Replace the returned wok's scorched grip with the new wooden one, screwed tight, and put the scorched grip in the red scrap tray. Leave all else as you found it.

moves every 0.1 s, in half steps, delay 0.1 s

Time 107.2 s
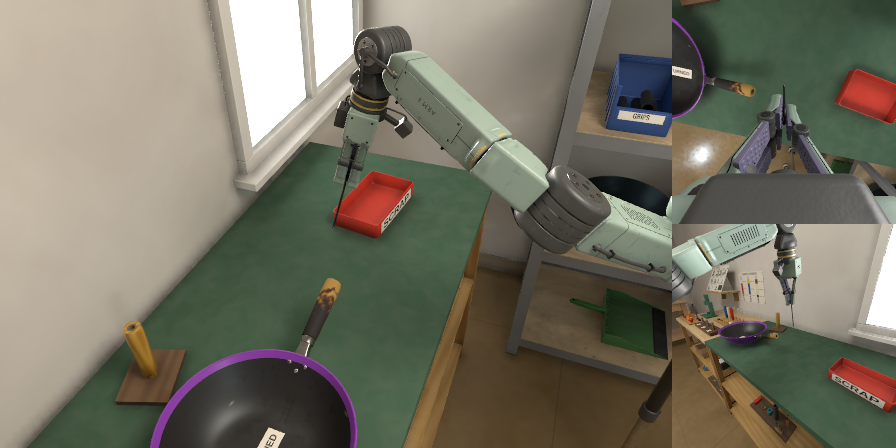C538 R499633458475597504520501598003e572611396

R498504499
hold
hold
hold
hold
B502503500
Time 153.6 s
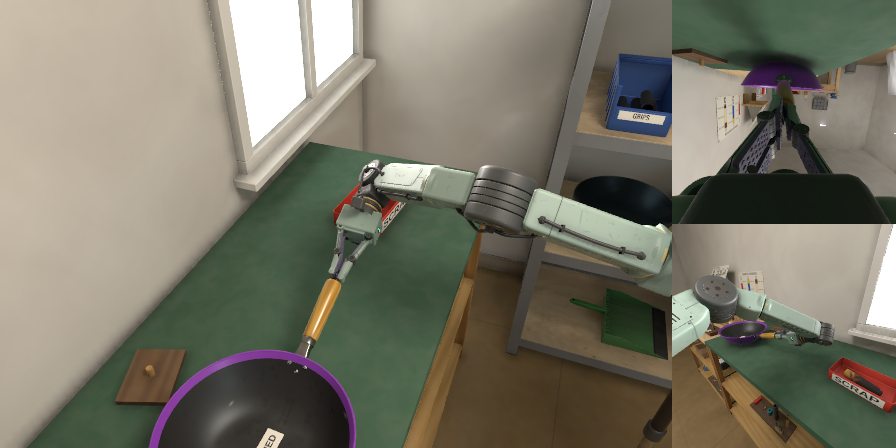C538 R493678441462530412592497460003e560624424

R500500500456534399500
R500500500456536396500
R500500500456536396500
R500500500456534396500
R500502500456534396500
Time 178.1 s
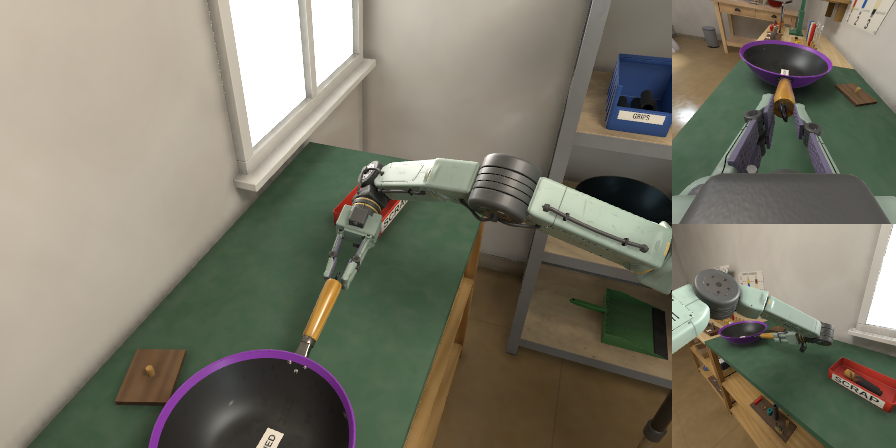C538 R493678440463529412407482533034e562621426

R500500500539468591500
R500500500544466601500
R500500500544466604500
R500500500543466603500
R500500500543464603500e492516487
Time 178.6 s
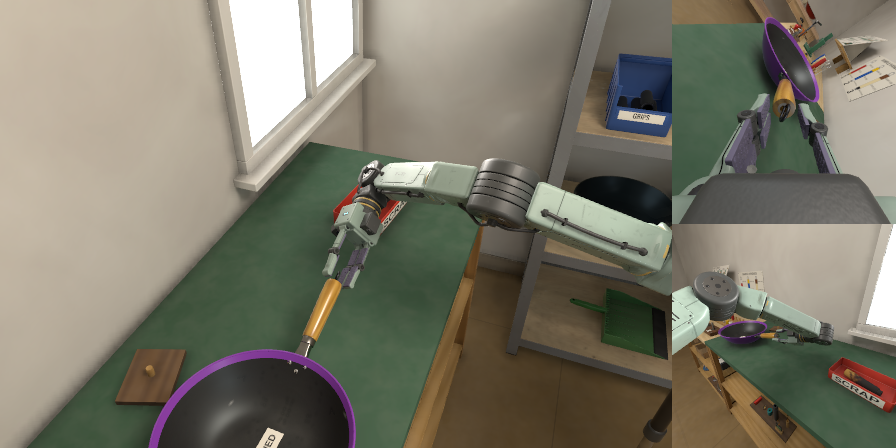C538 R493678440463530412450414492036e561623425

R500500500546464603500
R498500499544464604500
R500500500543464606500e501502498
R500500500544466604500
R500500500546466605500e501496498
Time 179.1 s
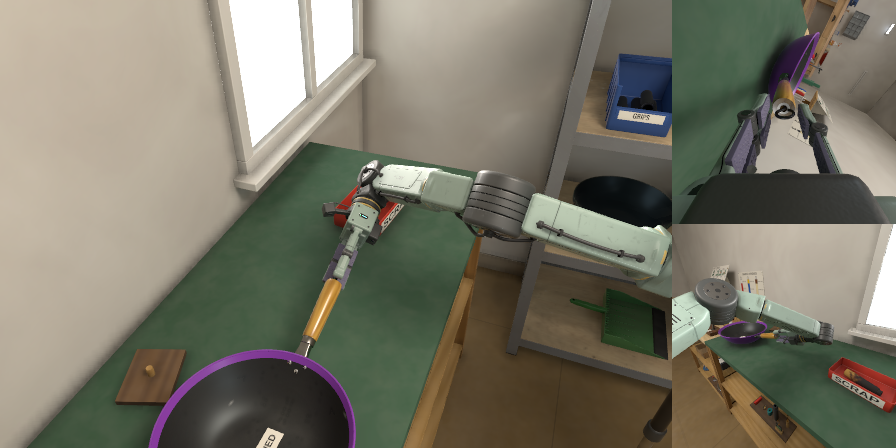C538 R493678440463530412543421456036e560626423

R501500498544464604464
R500500500544464604500e500498503
R500500500543466599500
R500500500536472581500e502498501
R500502500524480556500
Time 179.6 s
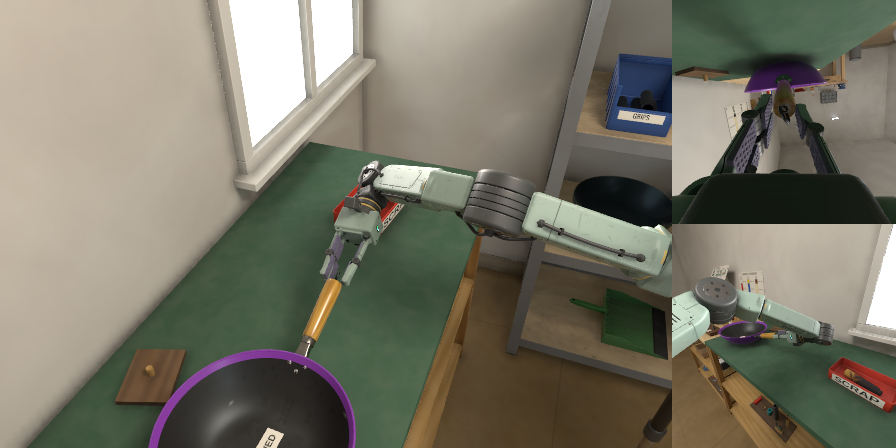C538 R493678440463530412592505462022e559626422

R500500500505496513500
R500498500488510472500
R500498500471522433500
R500500500461530409500
R500500500456534399500
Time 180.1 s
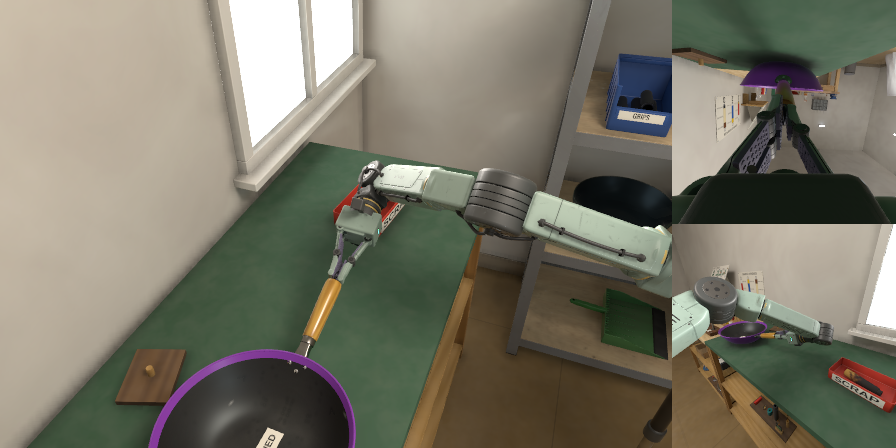C538 R493678440463530412590490458003e560625424

R500500500454536395500
R500500500456536396500
R500500500456534396500
R500500500455536393500
R500500500457534397500
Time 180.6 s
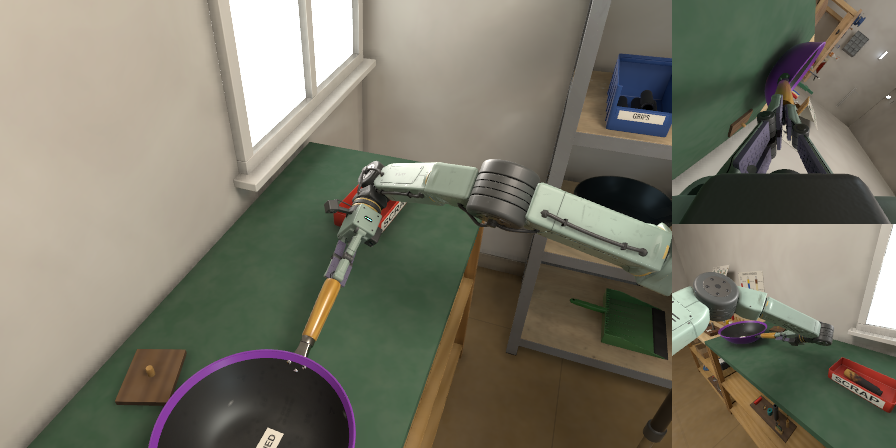C538 R493678440463529412526412460003e561622426

R500502500457534397500e500498500
R500502500456534396500e498504496
R500502500457536394500
R500502500457536394500
R500500500457534394500
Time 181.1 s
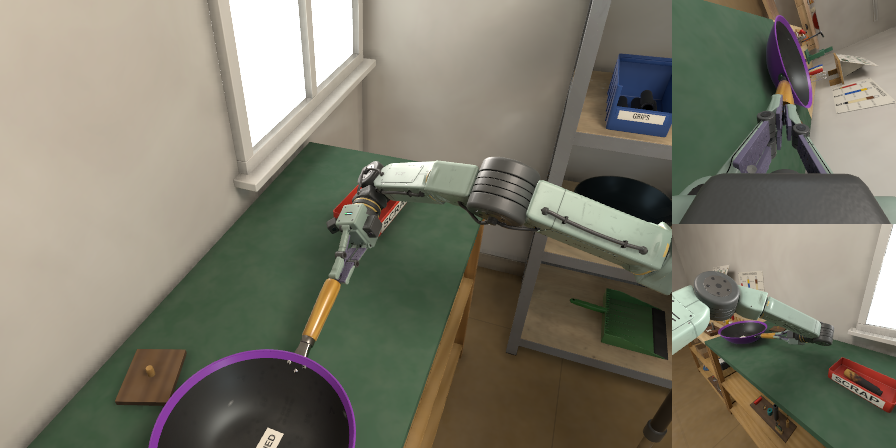C538 R493678440463529412436423502003e562622426

R500502500458534400530e500500497
R500502500466528416500
R500500500477518442500
R500498500495504487500
R500500500514490529500
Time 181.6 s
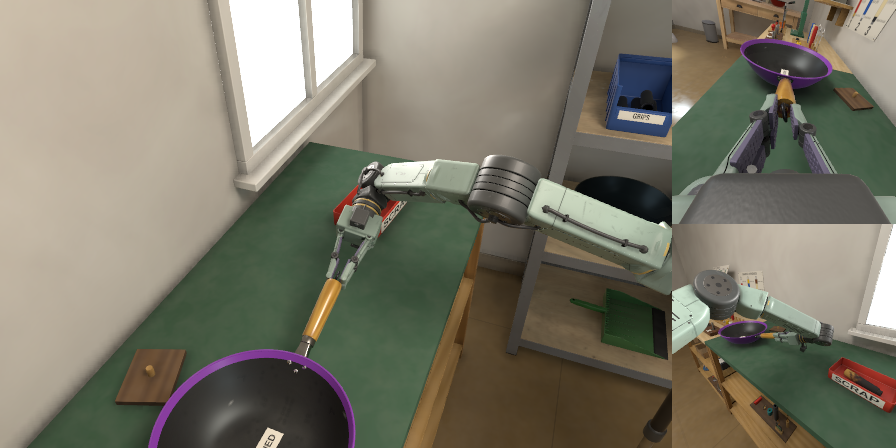C538 R493678440463529412407487535024e562622427

R500500500531478568500
R500500500539470591500
R500500500543464603500
R500500500544464604500
R500500500546464605500
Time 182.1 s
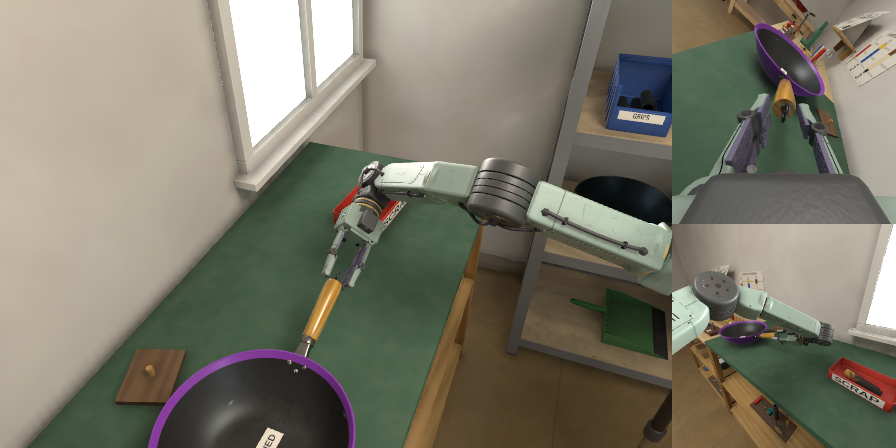C538 R493678440463529412435424502036e561623425

R500498500544466604500
R500500500546464605500
R500502500544464604500
R500500500544464604500
R500500500543464603500e500502497
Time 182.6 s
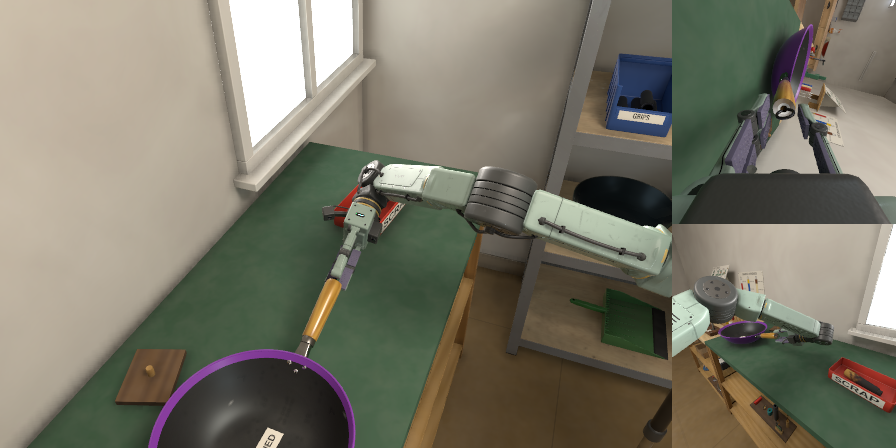C538 R493678440463530412524412460036e560626423

R498500499544464604500
R500500500544466604464e500498500
R500500500544466604500e501498498
R500500500544466601500e502496501
R500500500536470584500
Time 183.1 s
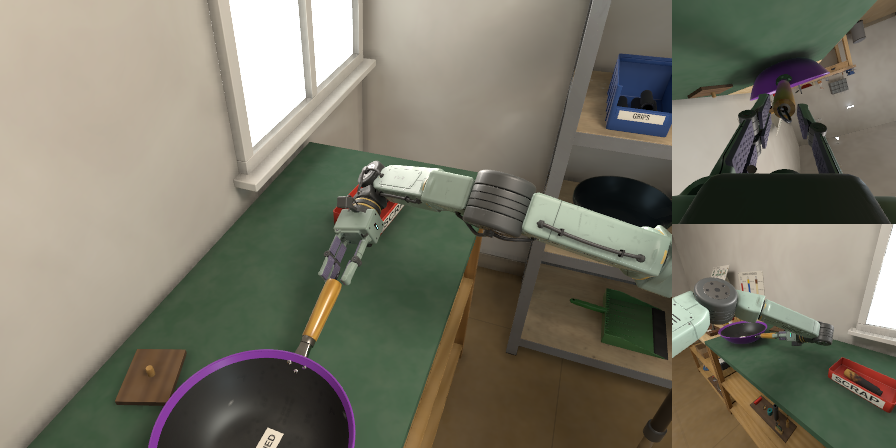C538 R493678440462530412590488457028e560626423

R500500500525478562500
R500500500515488535500
hold
hold
hold
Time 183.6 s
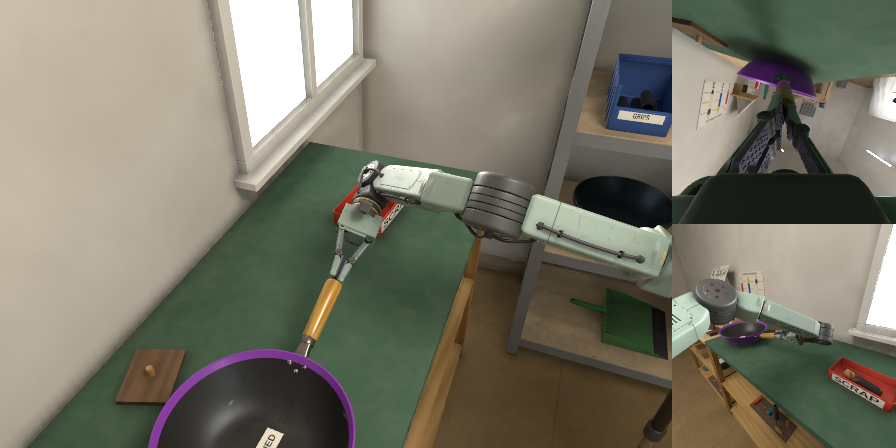C538 R493678440463530412591528471004e559626422

R500500500492508480500
R500500500482514456500
R500500500470524428500
R500500500461530409500
R500500500458534400500
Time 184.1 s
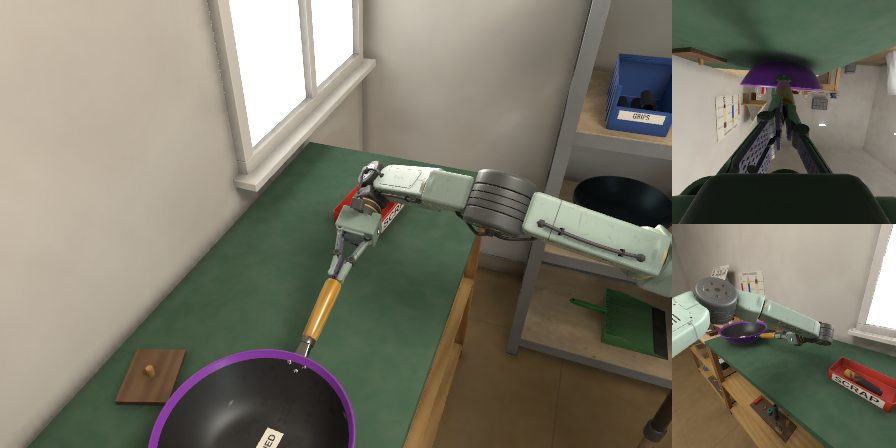C538 R493678440462529412590489458003e560625423

R500500500457534394500
R500500500456534396500
R500502500457534397500
R500502500462530405500
R500502500465526417500
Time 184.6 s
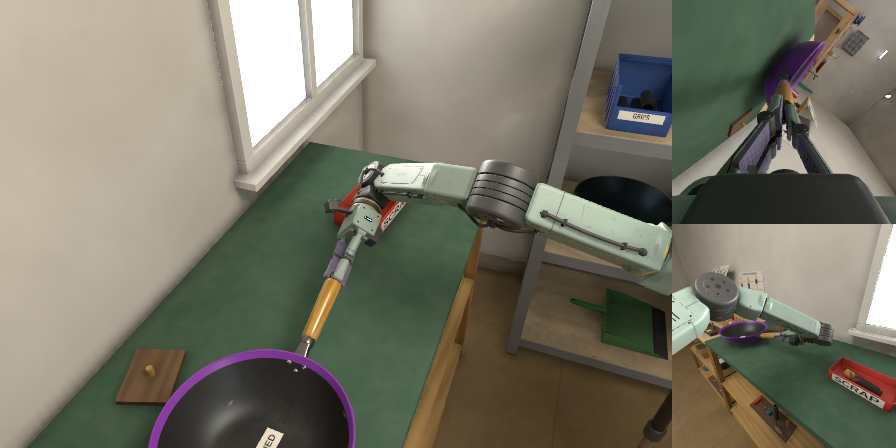C538 R493678440462529412527413459003e561623426

R500500500472522429500
R501500498476518440500
R501500498482514453500
R500502500485512463500e496510492
R500502500487510469500
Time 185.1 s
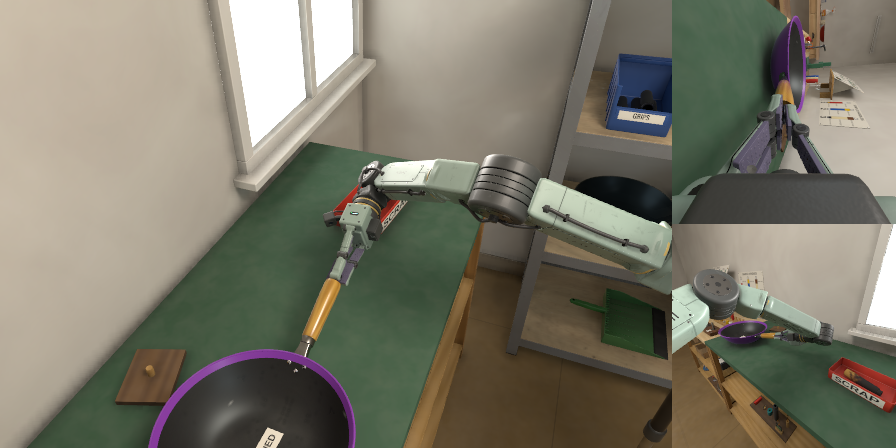C538 R493678440462529412471406481003e561622426

R500502500488508472500
R500500500489508473500
R500500500489508473500
R500500500489508473500
R500502500489508473500
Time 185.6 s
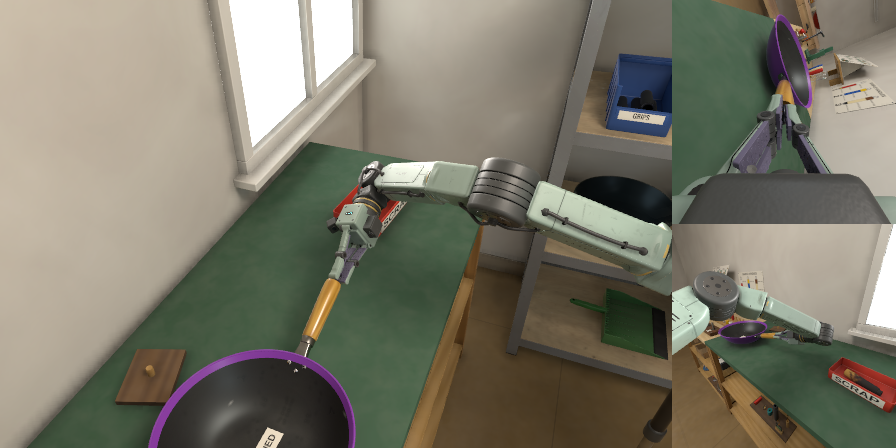C538 R493678440462529412448415494003e561622426

R500502500492506480500
R500502500495504487500
R500500500497502491500
R500500500497502491500
R500500500497502491500
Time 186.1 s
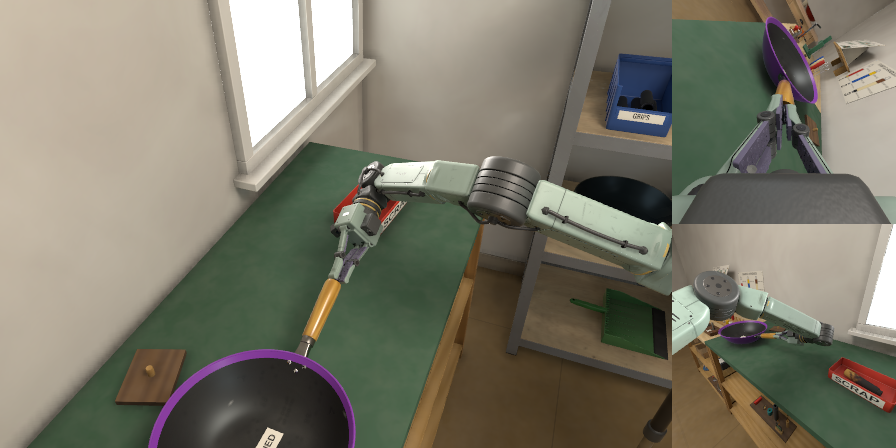C538 R493678440462529412437422501003e562622426

R500500500497502491500
R500500500502500501500
hold
hold
hold
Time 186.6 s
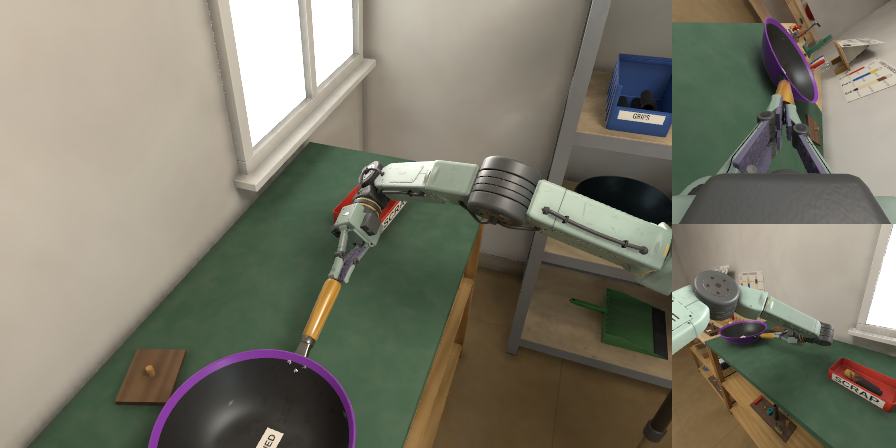C538 R493678440462529412437423502003e562622426

hold
R500500500498500499532
hold
hold
R500500500
hold
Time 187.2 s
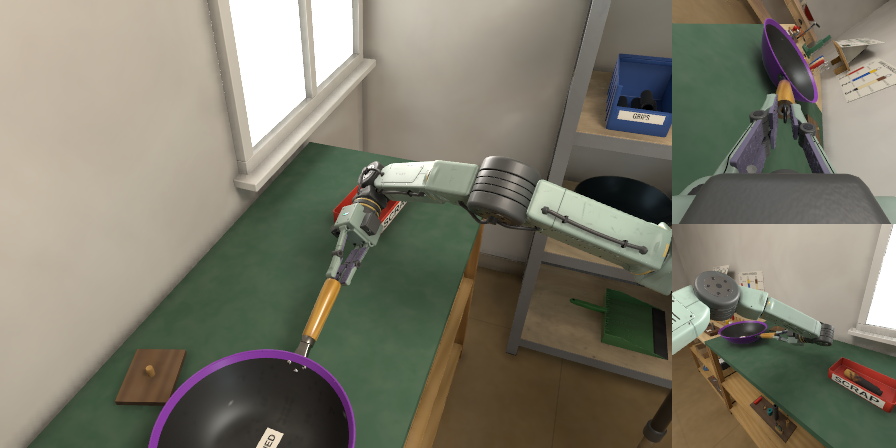C538 R493678440462528412436423502024e562622426

hold
hold
hold
R500500503
R503498507
R505496513
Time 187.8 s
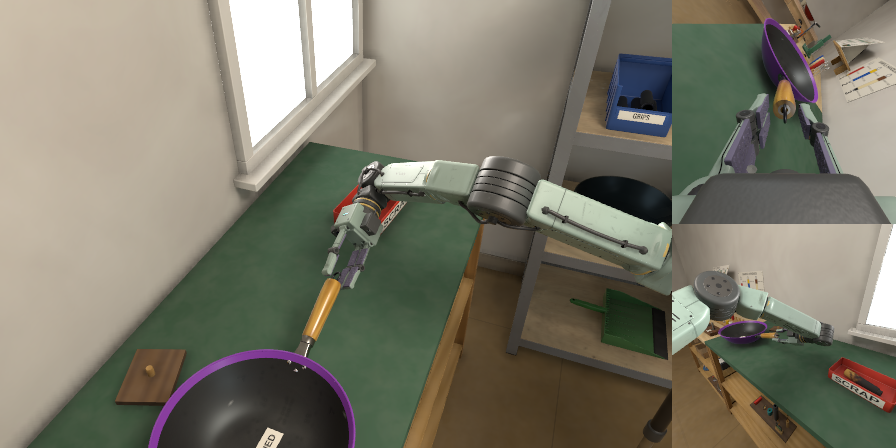C538 R493678440462529412436423502038e562622427

R510492521
R513488534502500501540
R513484551500500500540
R506480565500500500540
R485482575500500500540
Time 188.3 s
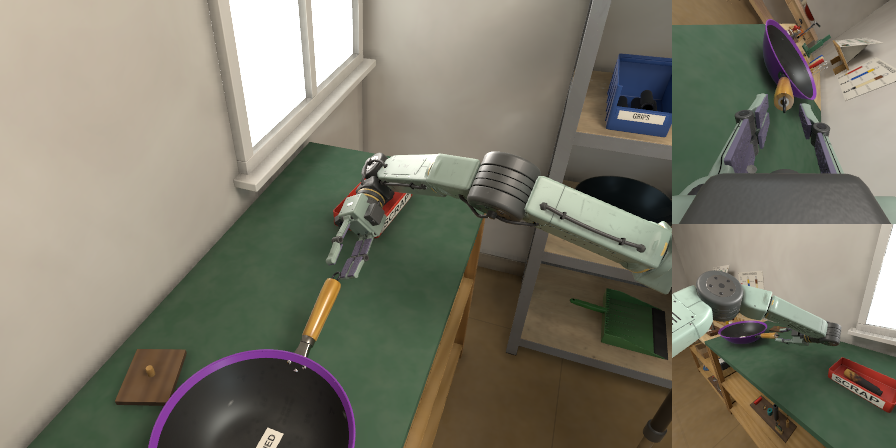C538 R495675449463529412436423502046e563624434

R467484572500500500534
R462490559
R470492543
R481492528
R489496516
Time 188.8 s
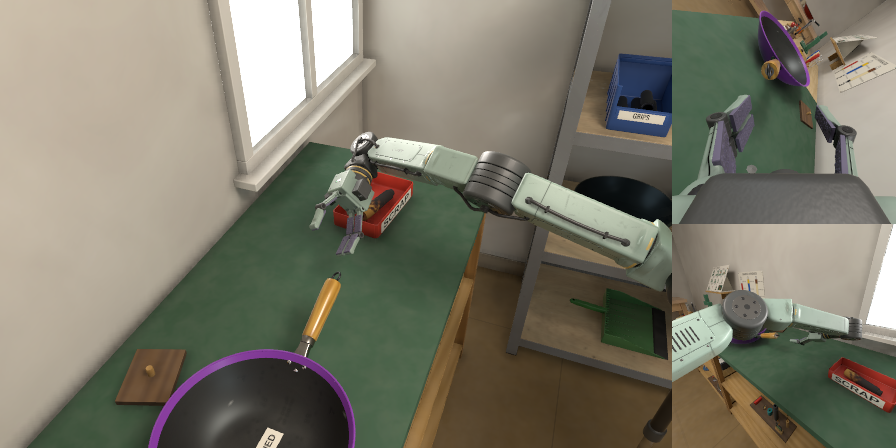C538 R489672464463529412436423501084e566635450

R493498510
hold
R499500502
hold
hold
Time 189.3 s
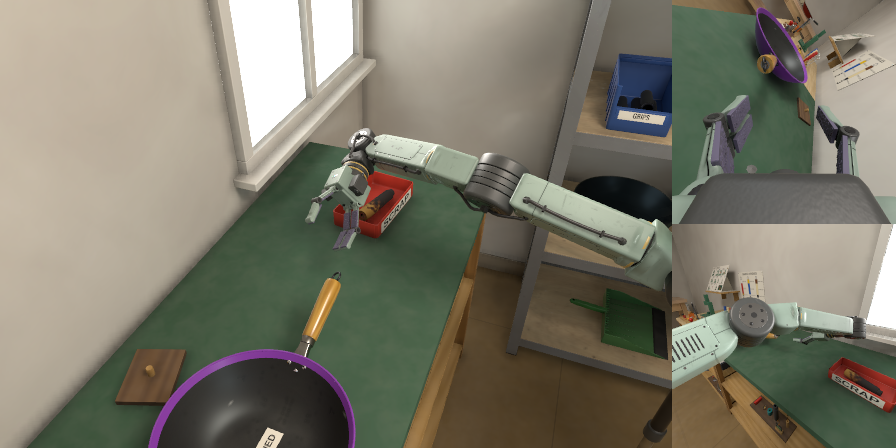C538 R487672466463529412436423502084e567636451

hold
hold
hold
hold
hold
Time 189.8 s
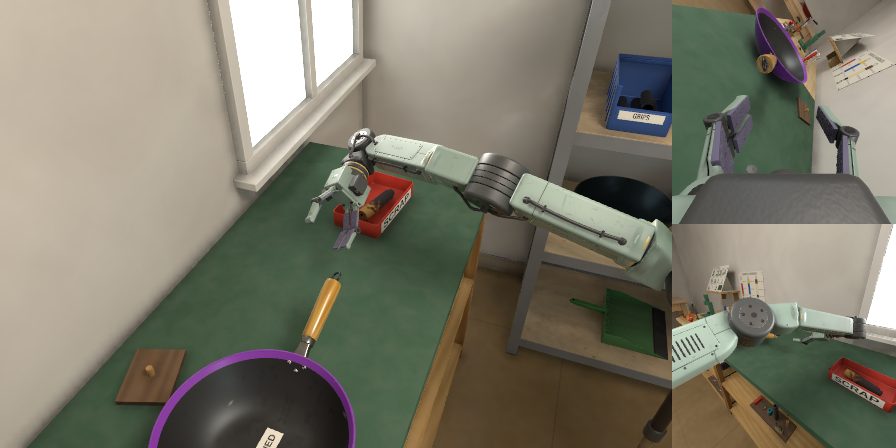C538 R487672466463529412436423502084e567636451

done
